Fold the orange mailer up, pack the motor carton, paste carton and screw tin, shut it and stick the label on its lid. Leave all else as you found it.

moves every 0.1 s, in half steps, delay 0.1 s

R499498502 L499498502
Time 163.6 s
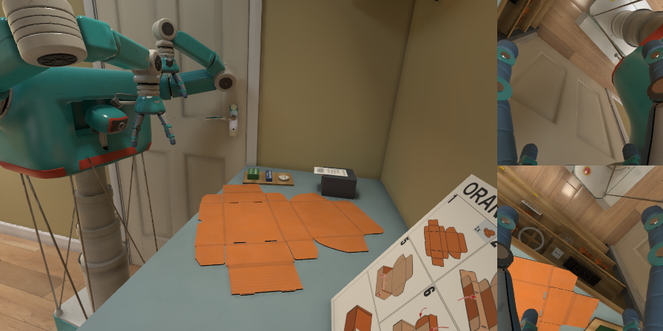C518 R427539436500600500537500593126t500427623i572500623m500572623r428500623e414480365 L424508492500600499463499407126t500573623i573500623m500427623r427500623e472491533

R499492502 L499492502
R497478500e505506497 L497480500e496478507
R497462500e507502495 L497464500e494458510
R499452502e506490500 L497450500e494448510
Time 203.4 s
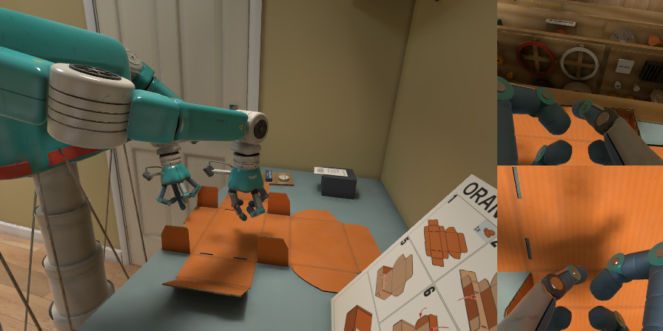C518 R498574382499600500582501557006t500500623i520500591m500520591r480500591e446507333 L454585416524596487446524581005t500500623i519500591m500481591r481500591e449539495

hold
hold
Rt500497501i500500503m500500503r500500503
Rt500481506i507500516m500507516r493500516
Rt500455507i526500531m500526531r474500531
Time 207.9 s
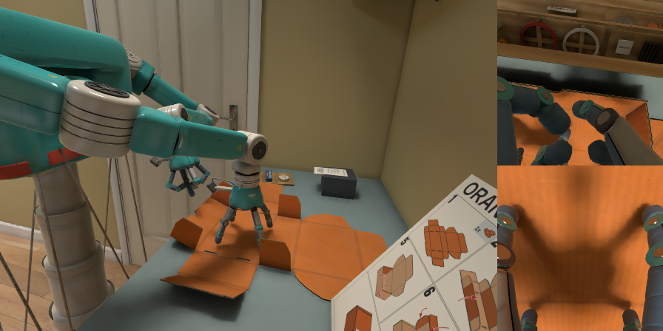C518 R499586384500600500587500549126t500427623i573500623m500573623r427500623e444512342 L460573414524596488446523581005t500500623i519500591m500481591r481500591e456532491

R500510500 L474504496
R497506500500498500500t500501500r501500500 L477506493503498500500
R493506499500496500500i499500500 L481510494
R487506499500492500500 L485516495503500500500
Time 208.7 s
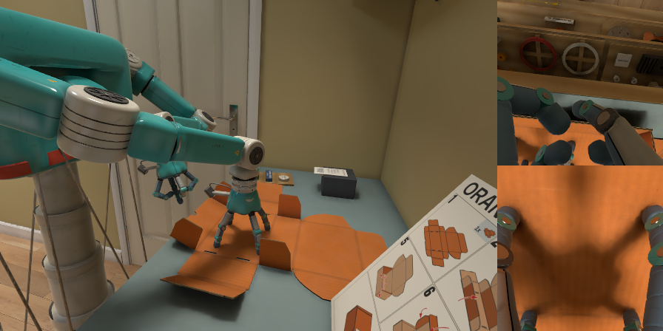C518 R497589385500600500585500553126t500428623i573500623m500574623r427500622e443514341 L453579412525597492446521581005t500500623i519500591m500481591r481500591e453537487

R487506499500494500500t500499499m500498500 L501522498
R490506499500496500500m500497501 L503516500
L500508500
hold
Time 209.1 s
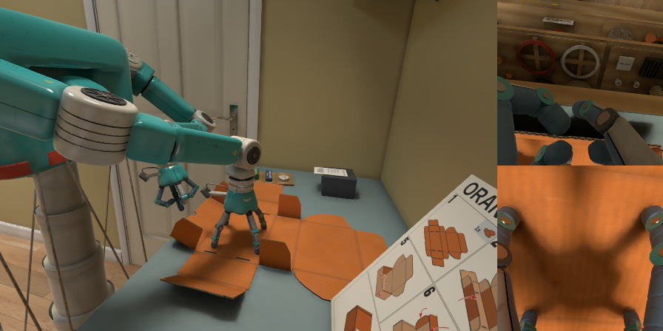C518 R495589385500600500583500557126t500428623i572500623m500574622r427500622e443514339 L453584412525597492446521581005t500500623i519500591m500481591r481500591e453538487

Rr503500502 L497498500
Rt500498500m500497502
R494502498500502500500m500496502 L502498501
R497496497500512500500 L507498504500502500500
R500490497500518500500 L512498508503504500500
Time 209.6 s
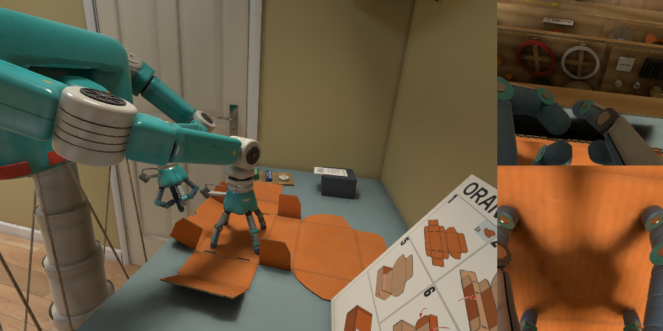C518 R495589385501600500583500556126t500427623i572500623m500574623r427500623e443514338 L454585412525597492446521581005t500500623i519500591m500481591r481500591e452538488

R503486497500520500500 L512500508503504500500
R511486496500516500500t500501501m500500499r501500500 L513500509501506498500
R528490495500502500500t500501500m500502499r499500499 L518500513501508498500
R531500495500492500500r498500499 L524502515503508500500
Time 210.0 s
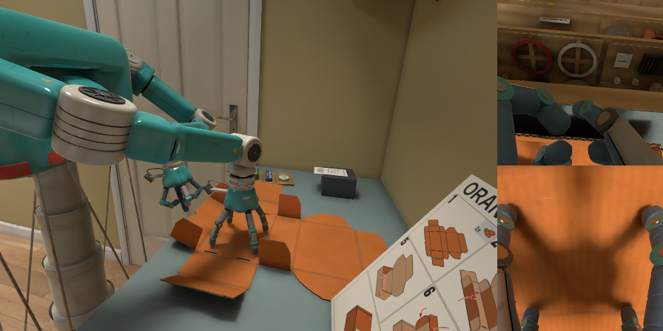C518 R496587384500600500590500544126t500426623i572500623m500570624r429500624e444513338 L457585414525597492449520583005t500500623i519500591m500481591r481500591e453536490

R520514496 L527502515503508500500
R508518497 L526502509503508500500
L526500501
R500506500 L525496495
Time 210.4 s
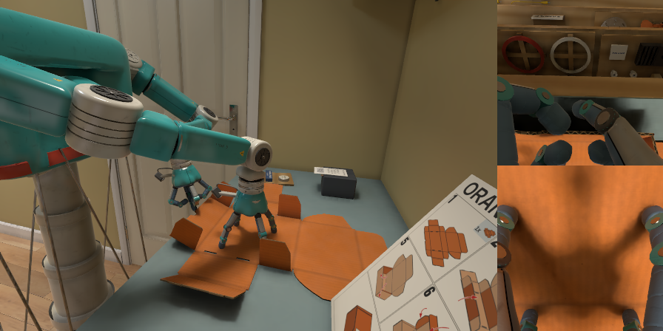C518 R501589383500600500588500548126t500427623i572500623m500572623r427500623e443513346 L462586417525597493454518587005t500500623i519500591m500481591r481500591e455533493

Rt500501501i500500501 L522490493
Rm500501500 L518482494
Rt500502501 L517472496
L520468496497500500500
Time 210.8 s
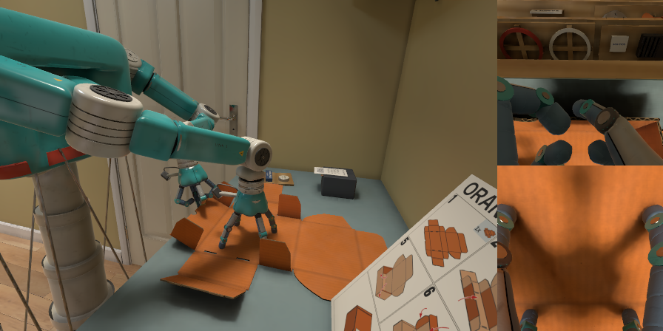C518 R501589383501600500588499548126t500426623i573500623m500572623r427500623e443513346 L467584416524597493454518587006t500501624i519500591m500481591r481500591e456531492

L527466494494500500500t500499499
Rt500502501 L532468493494502500500
Ri499500500m500501499 L538470493493502502500t500497498
Rt500503501m500501499 L540476490493502502500
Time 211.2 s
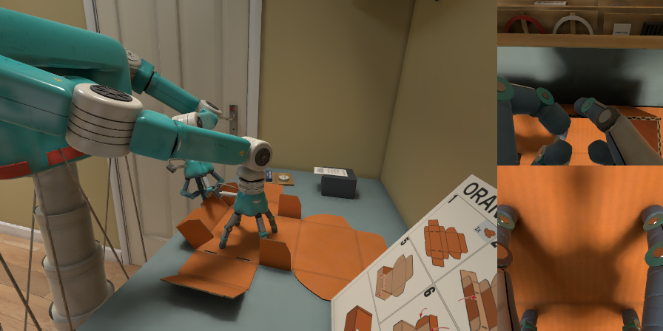C518 R502589383501600500588500547126t500426623i573500623m500573623r427500623e443513346 L472578414524597490455520587008t500503625i519500591m500481591r481500591e459528492

L545482488493502502500t500495497
Ri499500500 L529486494t500495497
L496492502501500498500t500494497
R496492499i499500500 L467494508505498497500
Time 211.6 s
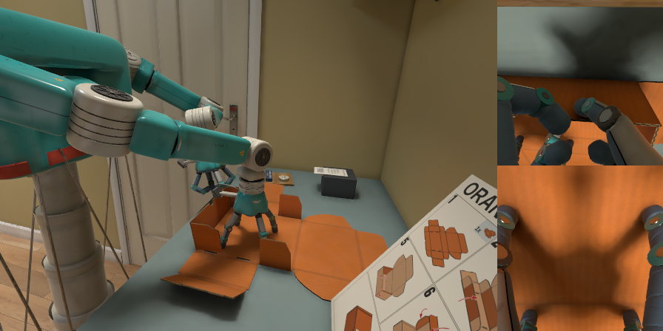C518 R502589383500600500588500547126t500427623i573500623m500573623r427500623e443513347 L479574412522597485455523586008t500502624i519500591m500481591r481500591e460525492

R496466499 L447492512505498497500
R498456499 L451490513504498498500t500496498
R498470499t500500501m500499501 L472494508
Rt500499500i501500500 Lt500501500
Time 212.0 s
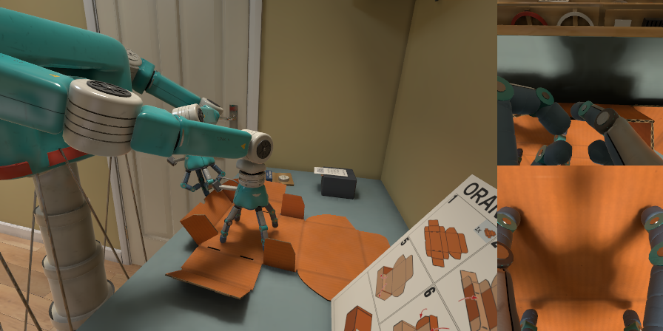C518 R501584383500600500588500547126t500429624i572500623m500573623r427500623e444511342 L471573415524596489455521587003t500497622i519500591m500481591r481500591e460526493

Rt500498499 Lt500503501
Rt500499499 Lt500503502
hold
R499492502t500503500i496500500m500497500r503500500 L499494502
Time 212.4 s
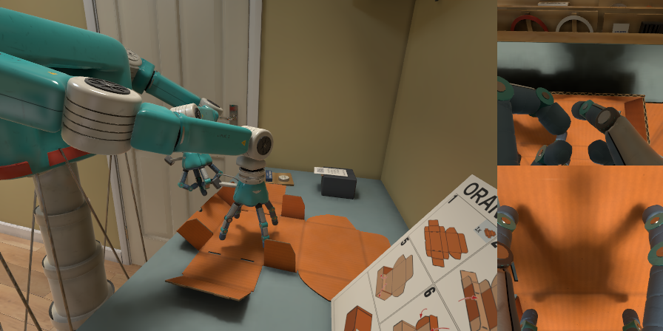C518 R501582383500600500588500548126t500427623i573500623m500573623r427500623e444511342 L470573415524597489454521587005t500500623i519500591m500481591r481500591e459526493

R500460500501500498500t500512500i488500500m500488500r512500500e508478478 L507466498502500507500
R502420494504500495500t500512500i488500500e516458451 L518436497503502515500
R510410479505498491500t500510499i489500499m500490499r511500499e514456438 L537436487504500520500
R520422465508496488500t500507499i489500499m500490499r510500499e510466437 L557454480507498519500
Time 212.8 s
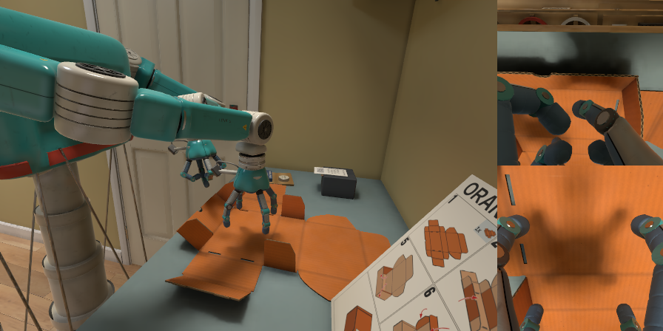C518 R502571382503600502588497548110t500439623i562500623m500562624r438500624e446506336 L473564414516598490454516587005t500500623i519500591m500481591r481500591e462522492

R534450442509492487500t500506500i489500500m500489500r511500500e501478432 L569478472508496518500
R546474423512488484500t500505500i487500500m500489500r512500500 L574496469509494514500
R548486414512486484500t500505500i487500500m500488500r513500500 L577504466509494511500
R547490419510486482500t500506500i488500500m500489500r512500500 L573506468508496509500
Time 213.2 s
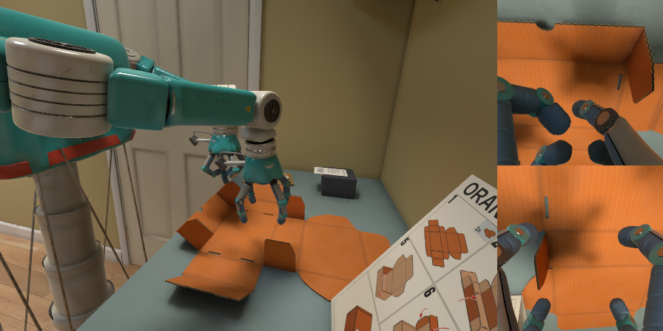C518 R511562368514599509583483553091t500446623i549500623m500550623r451500623e446501321 L488560408504600497449504586005t500500623i519500591m500481591r481500591e467516481

R529492448508492488500t500508500i488500500m500488500r512500500 L547504482505498507500
Rt500509500i488500500m500488500r512500500 L517500496
R499496502t500509500i488500500m500488500r512500500
Rt500510500i488500500m500488500r512500500
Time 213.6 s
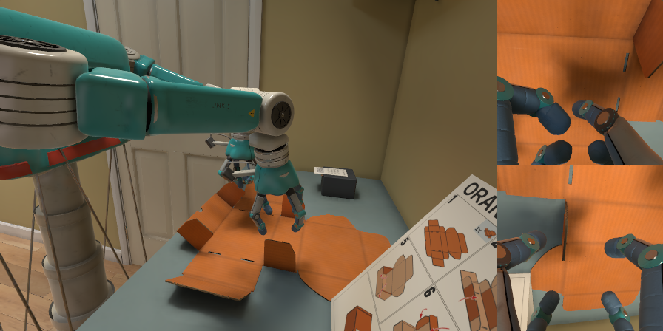C518 R516561359520597514579475556069t500455623i535500623m500537623r464500623e444501313 L496561405499600500448499585005t500500623i519500591m500481591r481500591e469513472

R498498499t500512500i490500500m500488500r511500500
Rt500512500i495500500m500494500r505500500
Rt500512500i496500500m500495500r504500500 Lt500508503i502500507m500498507r498500507
Rt500504500m500497499r502500499 Lt500527507i513500523m500487523r487500523
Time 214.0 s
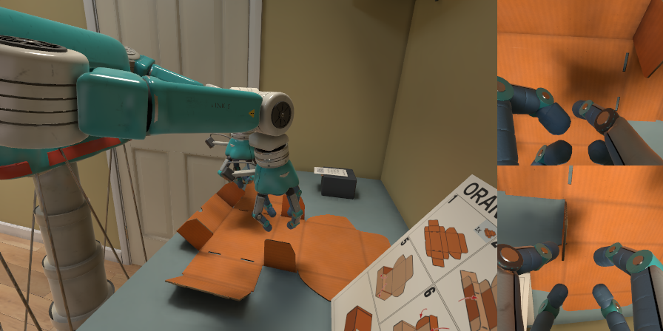C518 R516561359520597514579476556044t500468623i525500623m500526623r475500623e444502313 L496561405499600500448500585006t500500623i519500591m500481591r481500591e469513472

Rt500502499i493500498m500492498r508500498 Lt500551506i535500532m500465532r464500532
Rt500501499r507500498 Lt500557500i549500525m500451525r451500525
Lt500547494i539500512m500461512r461500512
Lt500528492r479500501
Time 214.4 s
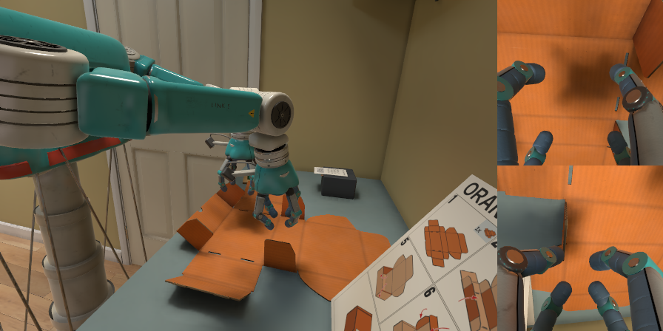C518 R516561359520597514579476556033t500472622i519500622m500519622r481500622e444502313 L496561405500600500448500585096t500553630i557500625m500444625r443500625e469513472

Rt500501500 Li510500498m500490498r490500498
hold
Rt500502500i498500500r501500500 Lt500499499i500500499m500500499r500500499
Rt500506498i492500497m500492496r508500497 L498512499500498500500t500487500i490500500m500511500r511500500
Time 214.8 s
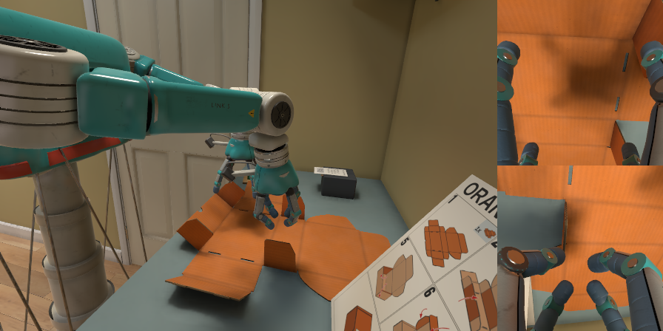C518 R516561359520597514579476556031t500474622i518500621m500518622r482500621e444502313 L496561405500600500448500585126t500572623i572500624m500428623r428500623e469513472

Rt500503501i505500502m500505502r495500502 L500530500t500486500i489500500
Rt500502500i499500500m500499500r501500500 L500542500500498500500t500488500i490500500m500511500r511500500
Rt500499502i509500503m500509503r491500503 L501542498498496499500t500494499i490500499m500510499r510500499
L501542498498496499500t500496499i492500499m500503499r503500499
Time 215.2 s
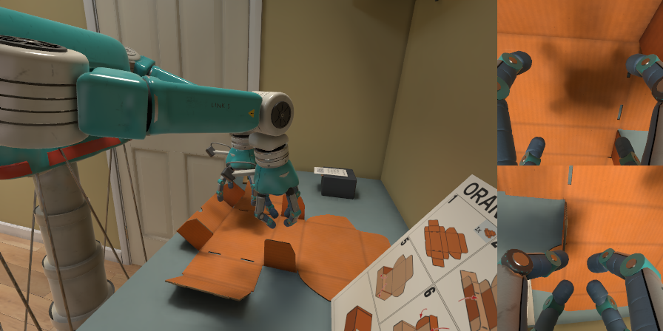C518 R516561359520597514579476556027t500477622i518500622m500518622r482500622e444502313 L497569405499600500446500584103t500557623i560500624m500441624r441500624e468516471

L502542501t500496500i497500500m500504500r503500500
L502540501500498500500t500502501i498500500m500503500r503500500
Ri501500500r499500500 L500538500t500494502i483500500m500519500r519500500
L499536502500498500500t500499500i498500500m500502500r502500500
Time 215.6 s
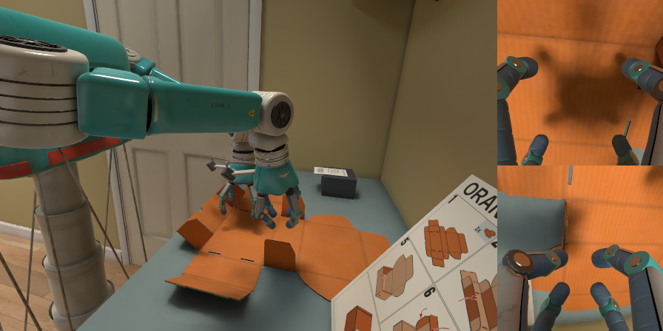C518 R516561359520597514579476556033t500476623i523500623m500523623r477500623e444502313 L497579405499600500444500583095t500555623i554500623m500446623r446500623e466520470

L499534502t500490499i486500499m500514499r514500499
L489528506500498500500t500501499i507500500m500492500r493500500
L478516510e497508516
L472506508m500491500r491500500
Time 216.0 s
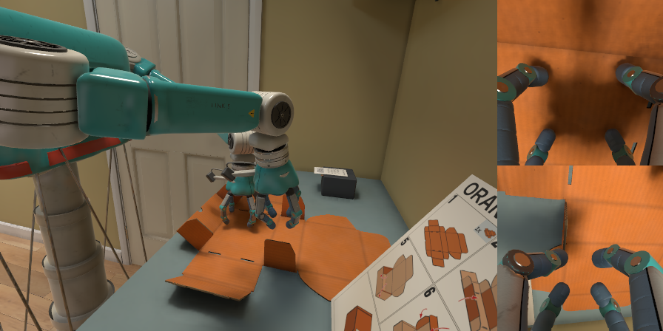C518 R516561359520597514579476556034t500476623i523500623m500523623r477500623e444502313 L496586406499600500443500582082t500549623i546500624m500454624r454500624e464524470

L468500504
L466498502500498500500
L467498501
L466498500t500502500
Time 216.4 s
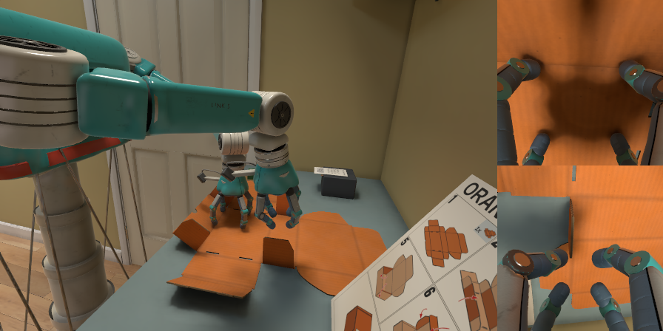C518 R516561359520597514579476556034t500476623i523500623m500523623r477500623e444502313 L490587406500600500443500582091t500552623i553500624m500447623r447500623e463525473

L467496498
L489496482
L518496460
L530496450t500499500
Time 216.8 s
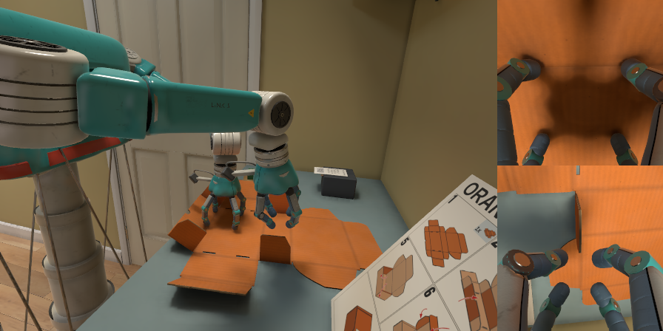C518 R516561359520597514579476556034t500476623i523500623m500523623r477500623e444502313 L486586404499600500443500582093t500554623i552500624m500447623r447500623e463526473

L528498453
L516508469
L505516485
L498514496
